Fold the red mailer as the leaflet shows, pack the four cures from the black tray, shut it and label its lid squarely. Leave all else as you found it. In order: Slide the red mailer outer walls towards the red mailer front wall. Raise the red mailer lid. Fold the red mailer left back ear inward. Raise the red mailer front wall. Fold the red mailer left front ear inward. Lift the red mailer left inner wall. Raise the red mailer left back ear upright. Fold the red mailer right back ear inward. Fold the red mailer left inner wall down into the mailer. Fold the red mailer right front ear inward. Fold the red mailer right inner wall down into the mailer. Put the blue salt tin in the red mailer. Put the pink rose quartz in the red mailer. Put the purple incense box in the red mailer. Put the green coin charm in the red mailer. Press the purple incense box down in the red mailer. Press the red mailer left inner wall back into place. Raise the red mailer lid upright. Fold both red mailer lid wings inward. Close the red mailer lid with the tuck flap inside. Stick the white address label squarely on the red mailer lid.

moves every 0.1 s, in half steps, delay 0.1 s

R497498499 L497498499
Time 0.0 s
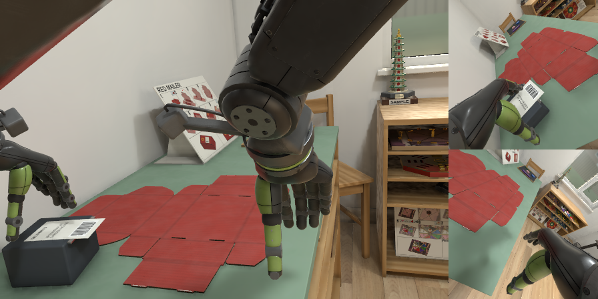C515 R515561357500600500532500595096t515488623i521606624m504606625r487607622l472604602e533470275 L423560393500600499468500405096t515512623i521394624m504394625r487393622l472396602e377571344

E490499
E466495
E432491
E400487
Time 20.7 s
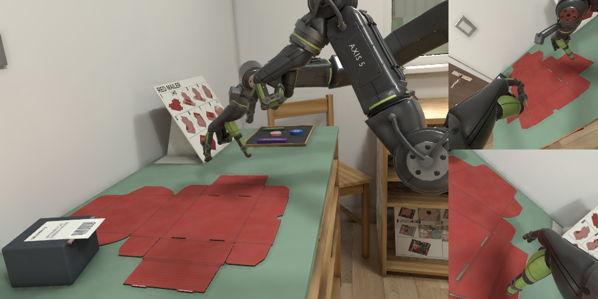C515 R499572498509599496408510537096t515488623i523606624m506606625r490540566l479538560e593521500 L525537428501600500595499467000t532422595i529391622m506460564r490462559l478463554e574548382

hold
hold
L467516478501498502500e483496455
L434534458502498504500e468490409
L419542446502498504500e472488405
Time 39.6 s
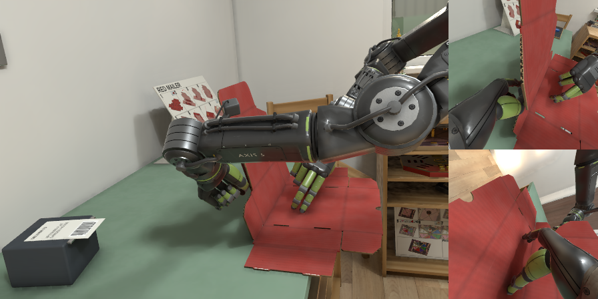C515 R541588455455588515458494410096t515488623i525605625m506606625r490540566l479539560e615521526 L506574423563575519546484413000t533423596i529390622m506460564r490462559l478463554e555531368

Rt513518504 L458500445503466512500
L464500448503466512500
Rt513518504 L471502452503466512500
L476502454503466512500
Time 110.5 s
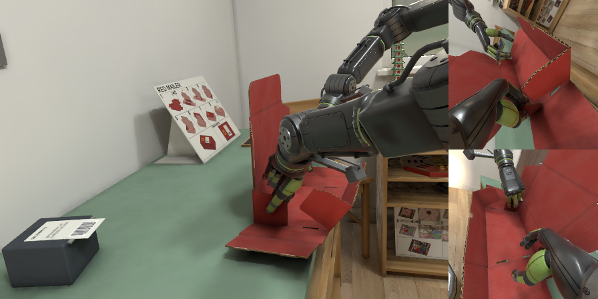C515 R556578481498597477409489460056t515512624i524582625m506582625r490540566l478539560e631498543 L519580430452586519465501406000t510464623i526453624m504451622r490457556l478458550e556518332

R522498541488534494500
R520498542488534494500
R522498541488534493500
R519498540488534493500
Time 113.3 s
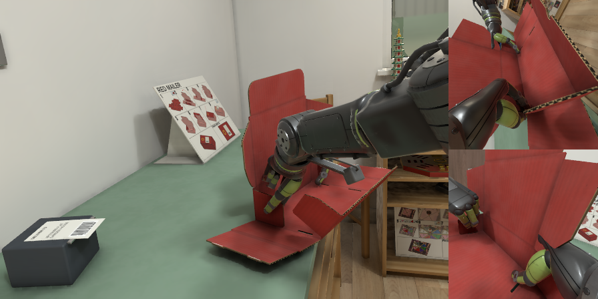C515 R547582475460585466409467524057t515511624i523582625m506583625r490540566l478539560e646530534 L519581431453586519464501407000t507463623i521455623m508450623r490457556l478458550e556518332

R555490540494500469500
R536490554494500463500
R519488564494500463500
R507488552494500474500e486432527 Lt512471488m497511493
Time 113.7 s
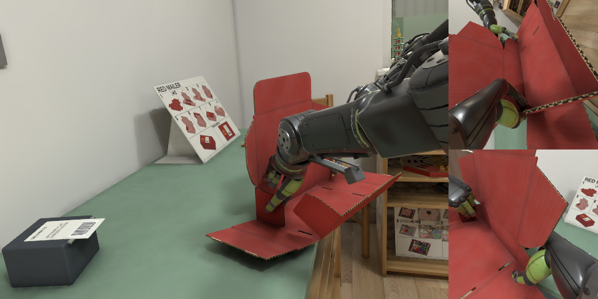C515 R557580485481590461404491525057t515511624i523583625m506583625r490540566l478539560e647515542 L520581431453586519464501407000t507463623i521455623m508450623r490457556l478458550e556518332

R500492524496500486500e491464513
R500498504
Li498509496m501514492
hold
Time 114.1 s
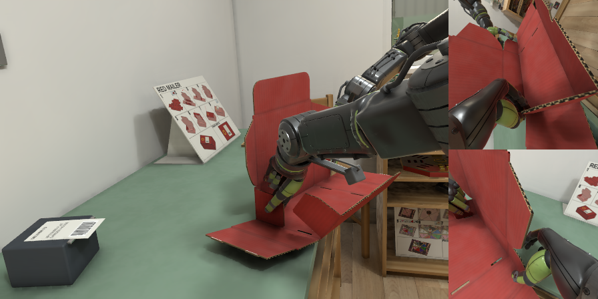C515 R557579488487590459403497525057t515511624i523583625m506583625r490540566l478539560e646511543 L520581431453586519464501407000t505463623i523456623m505448624r490457556l478458550e556518332

hold
hold
hold
R501498497 Lt513473488i495510494m499514491
hold
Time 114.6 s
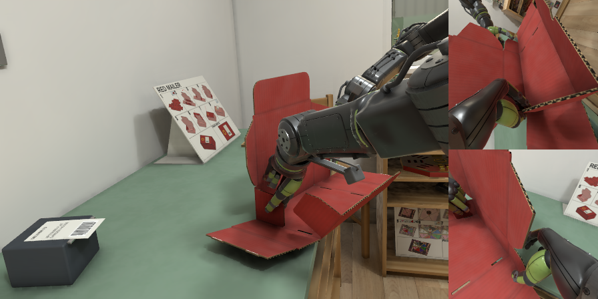C515 R557579488487590460403497525057t515511624i523583625m506583625r490540566l478539560e646511543 L520581431453586519464501407000t506462623i524455624m506448624r490457556l478458550e556518332

L505512496
hold
R501500497500502500500t500505500i500495500m500495500
R501500493495514503500 Lt515472489m500515491
R502502490488524503500t500505500i500495500m500495500
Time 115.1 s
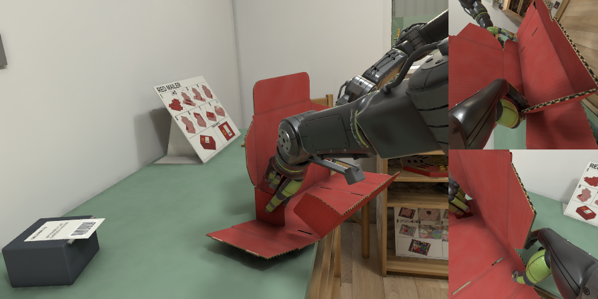C515 R557579488484590459404497529050t515515624i523579626m506579625r490540566l478539560e647513543 L520581431453586519464501407000t506463623i522455623m505448623r490457556l478458550e556518332

R503502488485530505500t500504500i500495500m500496500
R500502487485530505500t500504500i500495500m500496500
R502502486484530503500t500504500i500495500m500496500
R501502488486528502500t500504500i500495500m500496500
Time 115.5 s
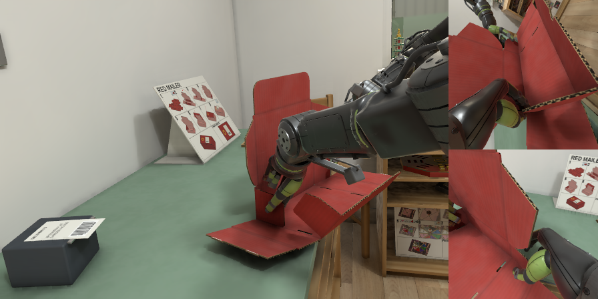C515 R557580485474585454412498547041t515519624i523574626m506574625r490540566l478539560e650520540 L520581431453586519464501407000t506462623i522455623m507448623r490457556l478458550e556518332

R501500493493518503500t500504500i501495500m500496500 Lt514473489i496512494
Rt500504500i501495500m500496500
Rt499504500i500494500m500496500
R500500500500500500500t499504500i500494500m500496500
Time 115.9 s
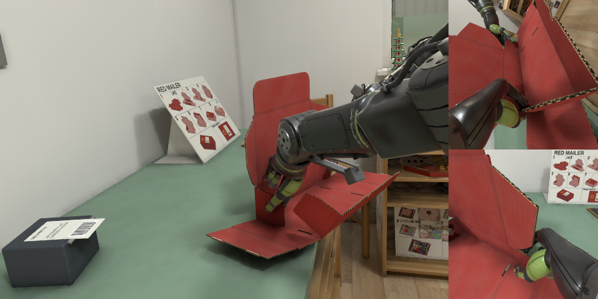C515 R557580484467582453418500557030t516523624i524567626m506569625r490540566l478539560e651523539 L520581431453586519464501407000t506462623i523455623m507448623r490457556l478458550e556518332

Rt500505500i500494500m500496501
R502498499t500505500i500494500m500496501
Rt500505500i500494500m500495500
Rt500505500i500494500m500494500 Li495513493m498515490
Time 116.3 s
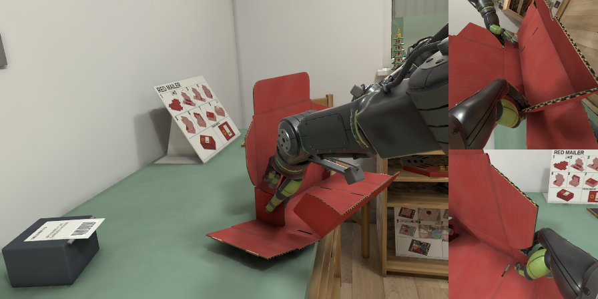C515 R556580484467582453418500557018t515529625i524560626m506564626r490540566l478539560e651523539 L520581431453586519464501407000t506462623i523455623m507448623r490457556l478458550e556518332

Rt500505500i500499500m500494500
Rt500505500m500494500
Rt500505500m500494499
R498498501500498500500t500505500m500494500
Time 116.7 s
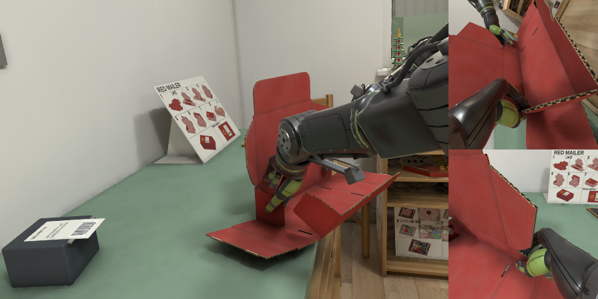C515 R557580484467582453418500557007t515535625i524558626m506557626r490540566l478539560e651523539 L520581431453586519464501407000t506463623i522455623m506448623r490457556l478458550e556518332

R484498508500490500500t500505500m500495500
R468496517500482500500t500505500
R461496521500480500500t501508497i499495498m500497498r500500499l501500499 Lt516473489m499516490
R458496520500480500500t502520491i498489496m499493495r500500497l501500497e460468510
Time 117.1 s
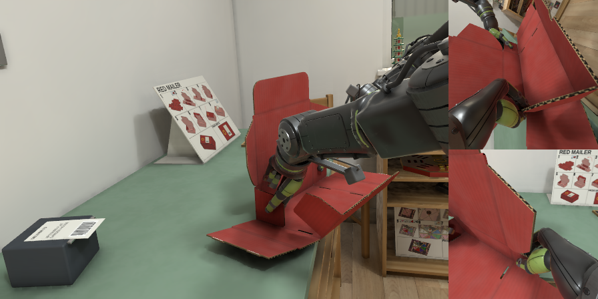C515 R552580487472582450413500549003t515538625i524558626m506552626r490540566l478539560e647519540 L520581431453586519464501407000t506463623i522455624m506449623r490457556l478458550e556518333

R457496516500480500500t504529485i497485494m499487492e455466508
R457496516500480500500t504530485m499487492r500500497l501500497
R458498513500480500500r500500497
R459498511500480500500m501488493l501500498
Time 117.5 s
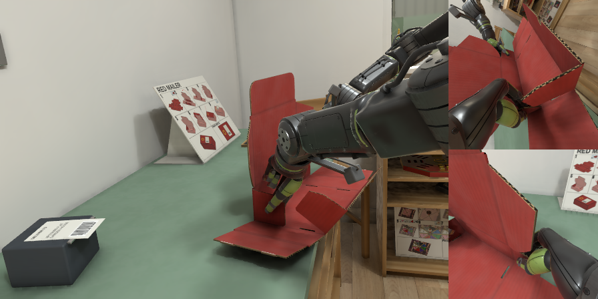C515 R543580490480582446406500535000t515540624i523553624m504551624r490540563l479539557e637512541 L519581431453586519464501407000t507463623i523454624m505451622r490457556l478458550e556518332

R460496508500480500500r500500497l500500498 Lt514472488i496515491m499513491
R461496507500482500500l500500498
R472502507502490499500 Lm499511492
R488510503502496499500r500501497l500501498 Lt513471488i496515492m499509493
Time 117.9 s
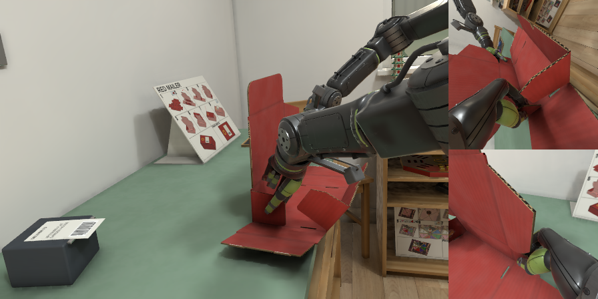C515 R535580492487582444402500522000t515540624i523553624m504551624r490540560l479539554e623500540 L519581431452586519465501406000t508464623i522453624m506452622r490457556l478458550e556518332

R502512499
Lm499511493
Rr500501499l500501499 Li495517490m501513491
Lt512471488m500512492
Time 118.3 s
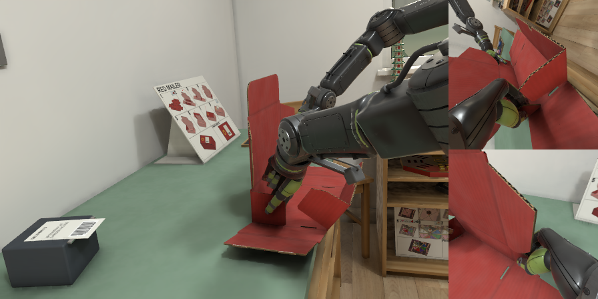C515 R534580493487582444402499521000t515540624i523553624m504551624r490541557l479541552e621499539 L519581431452586519465501406000t508464624i523453624m506452621r490457556l478458550e556518332

Lt510477492i496514493m499508495
Rt503529485r499501499l500501499 Lt504491498i499505498m500503498
Lt500501500i501499500m499499500
Lt500503500i501496501m499497501
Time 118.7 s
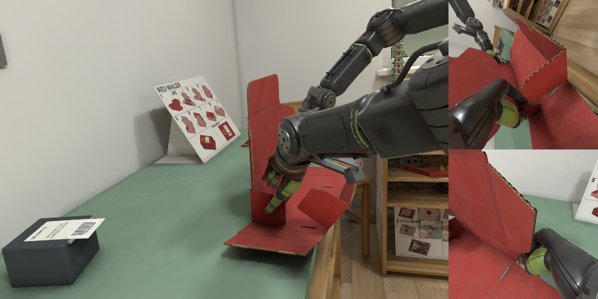C515 R534580493487582444402499521000t515540624i523553624m504551624r490542556l478542551e621499539 L520581431452586519464501407000t507465624i522453624m507452621r490457556l478458550e556518333

Lt501504500i502492502m500495501
Lt504513500i501479501m500483502r500502503l500501501
Rt502528486i497486493r500501500 Lt505523500i502472501m500471503r500502506l501502505
Lt505531500i501470500m500467503r500502506l500502504
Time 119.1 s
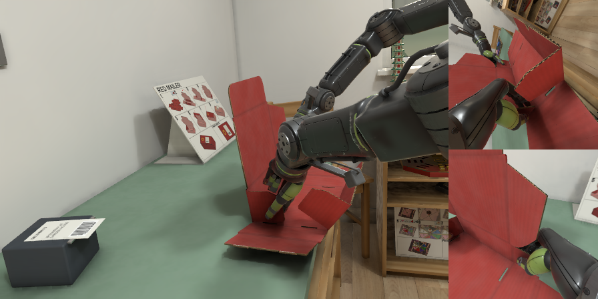C515 R533580493487582444402499521000t516541623i524555625m504551624r490542556l478542551e621499539 L520583431453587518464500407022t510475624i524438626m506439623r490459558l478459551e556518333

R509508496 Lt503521500i499475500m500477502r500500503l501501506
Lt502511500i499484499m500485500r500500502
Lm500492499r500500502l501500504
Lr500500502l500500502
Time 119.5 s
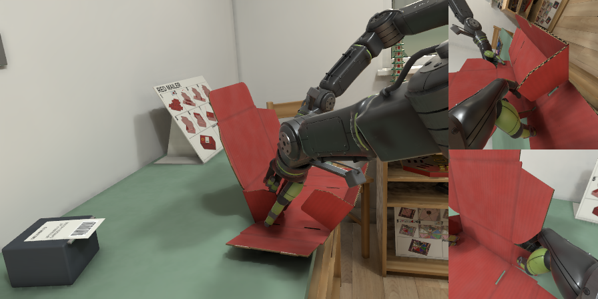C515 R534581493488582444402500521000t516541623i524555625m504551625r490543556l478542551e621499539 L520582431453587518464500407078t514501624i524408626m506409626r490460563l479461558e556518332

Rt501527487i496484493 Lt501500500i500499500m500498500r500500502
Lr500500502
L504494498
L515470495
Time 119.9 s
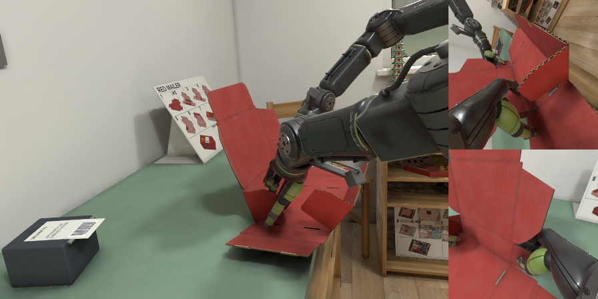C515 R534581493488582444402500521000t516541623i524556625m504551625r490543556l478542551e621499539 L520582431453587518464500407080t515501624i524406625m506405625r490460565l479461559e556518332

L529440491
L538428500498498496500e495472485
L541434516496498491500
L540458543493498486500
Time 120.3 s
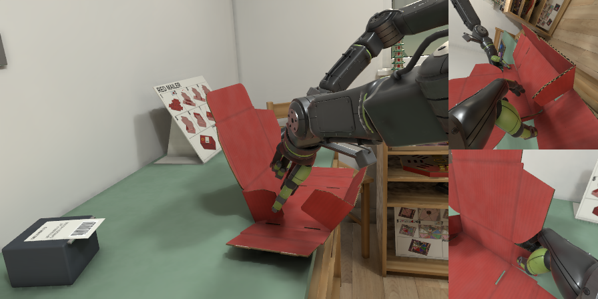C515 R534581493488582444402500521000t516542623i524556625m504551625r490543556l478542551e621499539 L526571430455587517465500406080t515501624i524406625m506405625r490460566l479461559e555514329

Rt500526487i496482492 L535488565492496479500
L523524562492496477500
L512554543492496477500
L501572521492496477500e496524548
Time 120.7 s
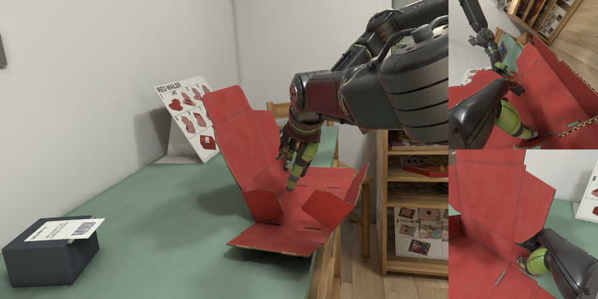C515 R534581493488582444402500521000t515542623i521556625m504551625r490543556l478542551e621499539 L533572442468594511467500406080t515501624i524406625m506405625r490460566l479461559e551518343

Rt500525488 L494576507492496479500e501524539
L494560501497498488500e504522527
L502540499500500496500
L502526499
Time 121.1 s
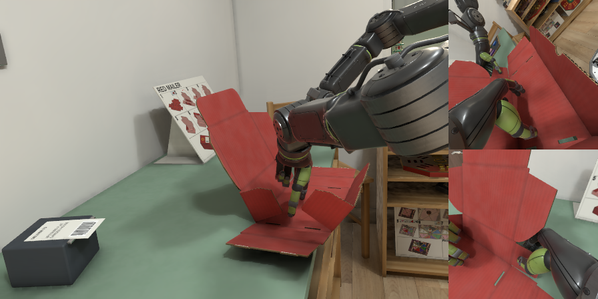C515 R534581493488582444402500521000t515542623i521557625m504551625r490543556l478542551e622499539 L532586445480598507469501405080t515501624i524407625m506405625r490460566l479461559e552522348

L502536495
Rt499524489 L501536493i500498500
L501536493i500496500
hold
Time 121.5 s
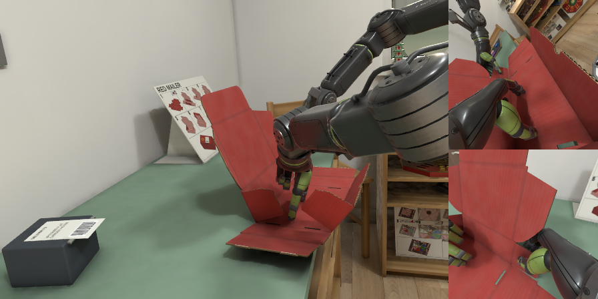C515 R535581492488582444402500521000t515542623i521557625m504551625r490543556l478542551e621499539 L532586445481598510469504405080t514502624i523409625m506405625r490460566l479461559e552523349

Lt501499500i501495500
Lt501498500i501494500
R501504497e514522502
Rt498524488e521532503 Li502493500
